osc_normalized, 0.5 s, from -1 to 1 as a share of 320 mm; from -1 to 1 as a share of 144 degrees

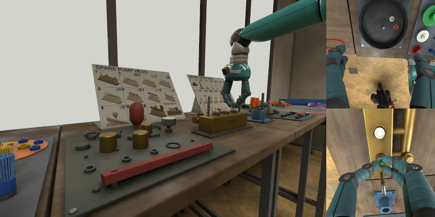R 454 -588 92, 5 0 -100, 100 0 5, 3, tips 0 -11 145, 12 10 146, -12 9 146. L 400 484 192, 0 0 -100, 0 -100 0, 126, tips 0 75 145, 12 -74 147, -12 -74 147. Base. Head -34 6. Camera 162 -52 127, 82 -56 -10, -57 -82 0

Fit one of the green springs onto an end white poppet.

[-0.001, 0.002, -0.007, 0.000, 0.000, 0.000, 1.00, 0.000, 0.000, 0.000, 0.000, 0.000, 0.000, 0.000, 0.000, 0.000, 0.000, 0.000, 0.000, 0.000, 0.000, 0.000, -1.00, 0.000, 0.000, 0.000, 0.000, 0.000, 0.000, 0.000, 0.000, 0.000, 0.000, 0.000, 0.000, 0.000, 0.000]
